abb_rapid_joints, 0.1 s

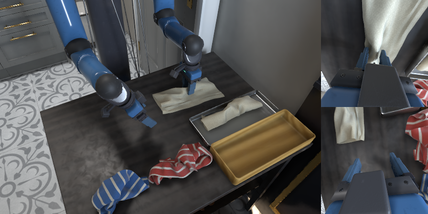R joints -4 13 95 31 -103 -78, 511 -76 90, 1 50 -87, 100 -1 1, 82. L joints -9 -1 108 0 -106 99, 419 164 31, 0 0 -100, 100 0 0, 34. Torso joints 650. Base. Camera 1039 -289 790, -58 30 -76, 46 89 -1
T_ROB_R: MoveAbsJ [-3.7,12.8,95.4,30.8,-103.3,-77.5], vmax, fine, tool0;
T_ROB_R: g_MoveTo 82.3;
T_ROB_L: MoveAbsJ [-8.8,-1.5,107.9,-0.2,-106.2,98.8], vmax, fine, tool0;
T_ROB_L: g_MoveTo 33.8;
Set_torso [650.0];
Set_base [0.0,0.0,0.0];

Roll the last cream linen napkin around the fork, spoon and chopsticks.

T_ROB_R: MoveAbsJ [-3.6,12.7,95.6,30.9,-103.4,-77.6], vmax, fine, tool0;
T_ROB_R: g_MoveTo 79.3;
T_ROB_L: MoveAbsJ [-8.5,-0.9,109.9,-0.2,-108.8,98.5], vmax, fine, tool0;
Set_base [0.1,0.0,0.0];
